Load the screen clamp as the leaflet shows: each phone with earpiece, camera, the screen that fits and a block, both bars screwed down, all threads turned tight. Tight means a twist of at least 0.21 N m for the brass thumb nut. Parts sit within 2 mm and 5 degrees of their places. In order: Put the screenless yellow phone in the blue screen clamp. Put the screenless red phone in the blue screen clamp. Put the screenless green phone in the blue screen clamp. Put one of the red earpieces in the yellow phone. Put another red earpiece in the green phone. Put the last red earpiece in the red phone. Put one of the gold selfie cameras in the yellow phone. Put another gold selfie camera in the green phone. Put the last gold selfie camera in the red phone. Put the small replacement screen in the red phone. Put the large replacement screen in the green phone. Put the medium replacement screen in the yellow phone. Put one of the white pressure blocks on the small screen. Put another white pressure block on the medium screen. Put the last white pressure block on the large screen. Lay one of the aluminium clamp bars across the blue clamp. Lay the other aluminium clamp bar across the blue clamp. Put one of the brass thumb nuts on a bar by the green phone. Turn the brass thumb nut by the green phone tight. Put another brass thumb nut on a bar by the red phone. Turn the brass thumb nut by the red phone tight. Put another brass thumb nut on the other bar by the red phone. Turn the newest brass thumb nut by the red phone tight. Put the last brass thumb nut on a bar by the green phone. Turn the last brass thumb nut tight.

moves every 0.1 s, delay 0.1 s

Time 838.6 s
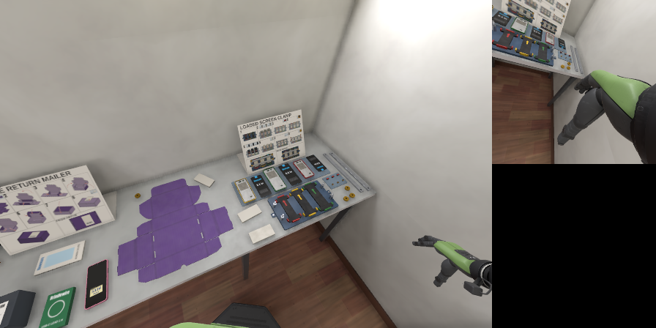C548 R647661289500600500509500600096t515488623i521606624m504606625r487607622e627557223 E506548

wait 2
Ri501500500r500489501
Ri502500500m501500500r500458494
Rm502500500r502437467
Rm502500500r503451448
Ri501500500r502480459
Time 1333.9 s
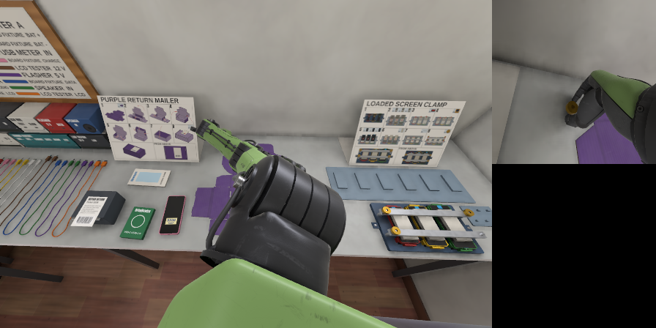C553 R470672412500600500552500585017t515524624i515569625m507544573r490540565e501604333 E432553

Rt500503500i500497500m500500501
Rt500503500i500496500
Rt500503500
Rt500501500i500499500
Rt500504499i500495498m500500499r500500498
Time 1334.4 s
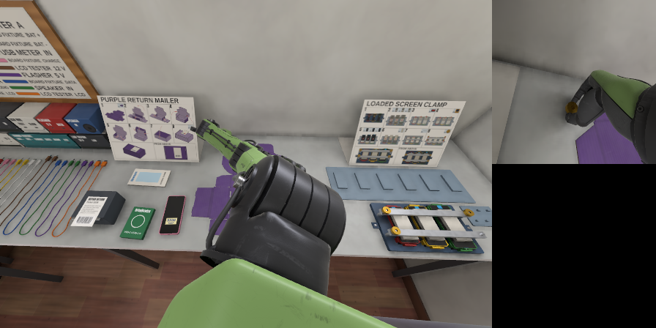C553 R470672412500600500552500585013t515527624i515566626m506544574r490540567e501604333 E432553

Rt500509498i501491497m500500497r500500497
Rt501509498r500500497
Rt501510498i501492498m500500497r500500497
Rm500500497r500500497
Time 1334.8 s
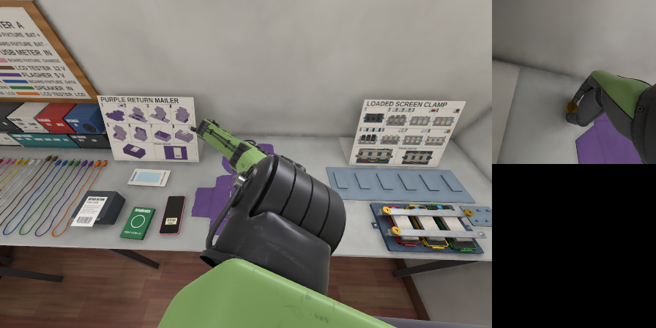C553 R470673412500600500552500585012t515527624i515564625m507544572r490540563e501604333 E432553

Rm500500497r500500497
Rm500500497r500500497
hold
R500498500t501509498m500500497r500501497
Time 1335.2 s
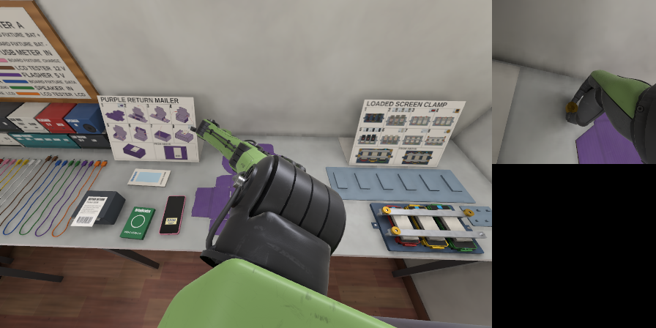C553 R470673412500600500552500585011t515528624i515565625m507544568r490540559e501604333 E432553

R500494500e501495500
R500486500m500500497r500501498e501487500
R501478499e501480500
R501472499m500501498r500501499e502477500
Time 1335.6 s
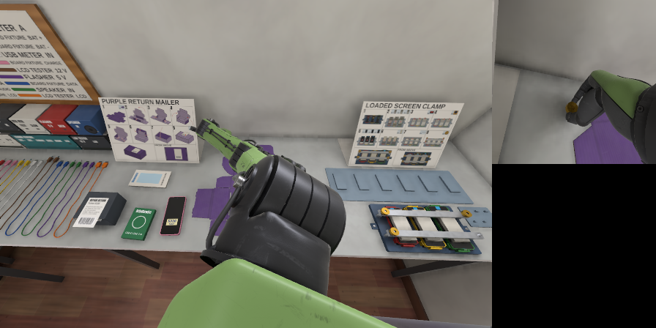C553 R470672412500600500552500585011t515528624i515565625m507544564r490541557e501605333 E432553

R501470499e502476501
R500472500e501476501
R500475500e500477500
R500476500e500477500
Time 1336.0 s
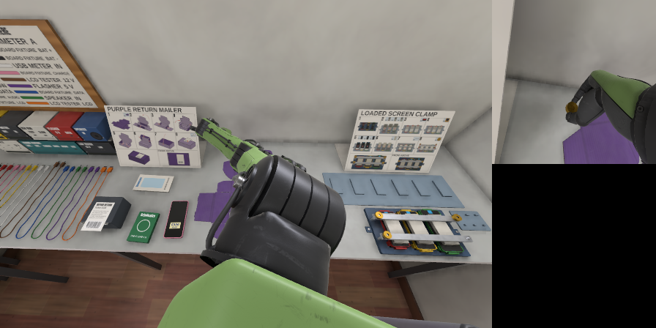C553 R470671412501600500552500585012t515528624i515565625m507545563r490542556e501605333 E432553

R500476499e500477500
R500476499e500477500
R501479499e500477500
R501485500e498480499
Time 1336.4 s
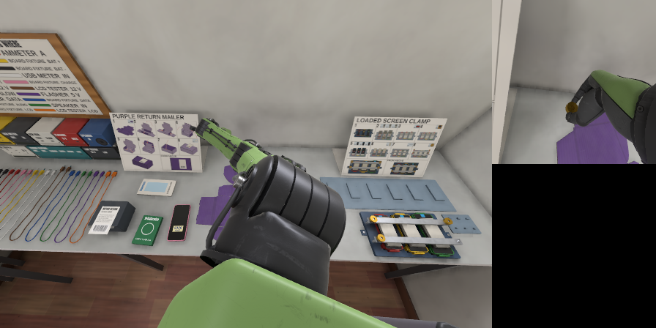C553 R470671412501600500552500585012t515528624i515565625m507545563r490542556e501605333 E432553

R500493500
R500498500500500500500
hold
hold
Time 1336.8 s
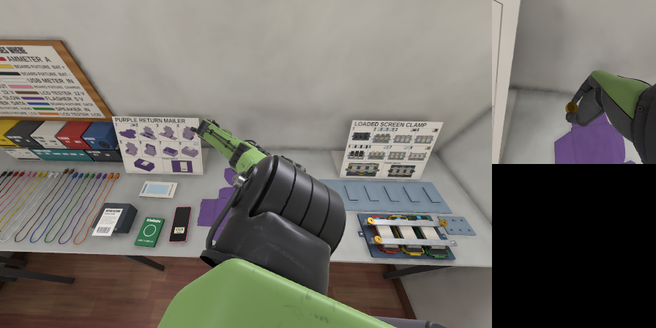C553 R470673412500600500552500585012t515528624i515565625m507545563r490542556e501604333 E432553

hold
B499500500
B490500498
B475500495
B460500492
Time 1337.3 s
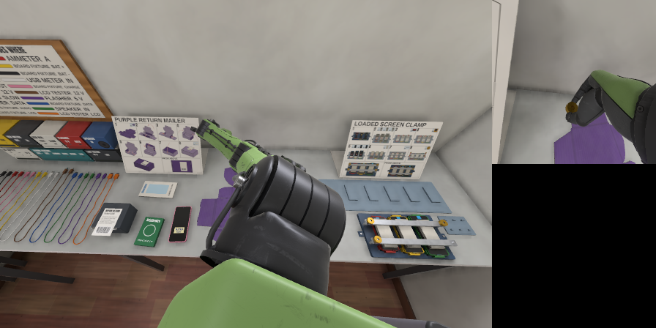C553 R470673412500600500552500585012t515528624i515565625m507545563r490542556e502604333 E432553

B452500490
B453500490
B462500491
B478500495
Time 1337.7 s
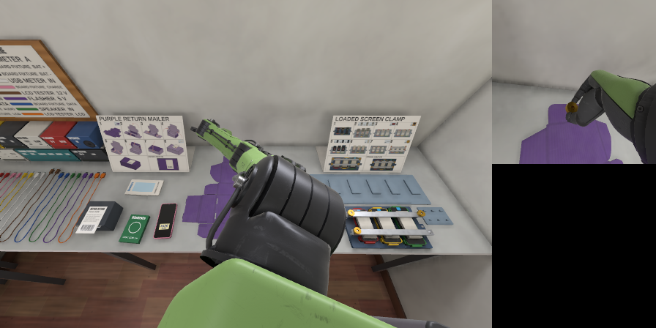C553 R469672412500600500552500585012t515528624i515565625m507545563r490542556e499604334 E432553

R494502501 B490500499
B491500504
B483500509
B472500513
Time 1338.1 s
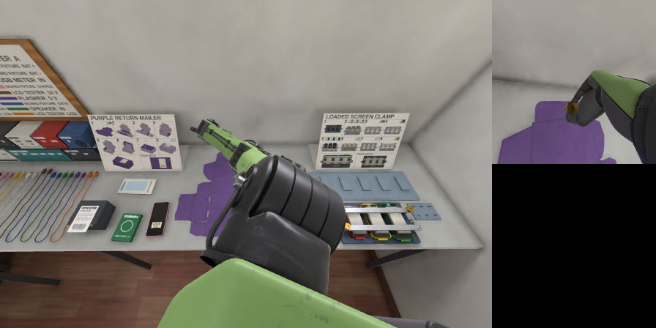C553 R470673412500600500552500585012t515528624i515565625m507545563r490542556e502604333 E432553

B462500516
B454499520
R500499499 B447499524
B441499526
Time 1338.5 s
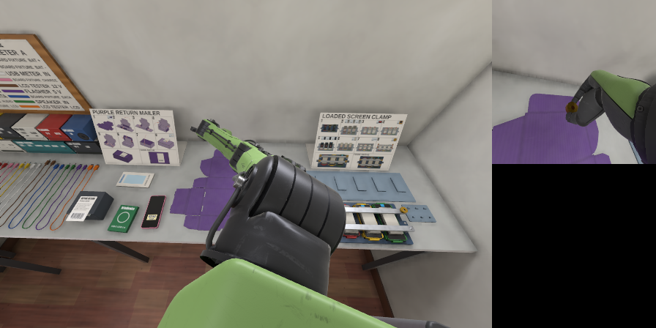C553 R470672412500600500552500585012t515528624i515565625m507545563r490542556e501604333 E432553

B435498527
R501499500 B431498530
B428498530
B426498530
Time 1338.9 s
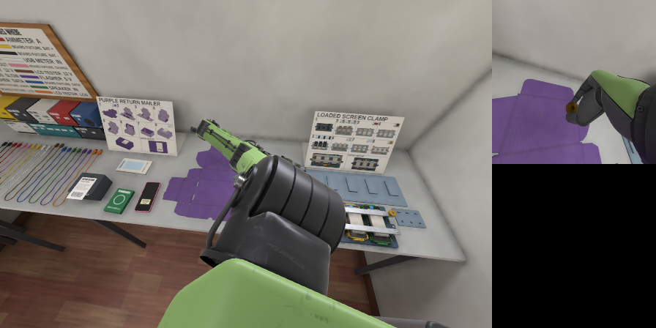C553 R470672412500600500552500585012t515528624i515565625m507545563r490542556e501604333 E432553

R499500500 B426498532
B428498531
B430498530
B434498528
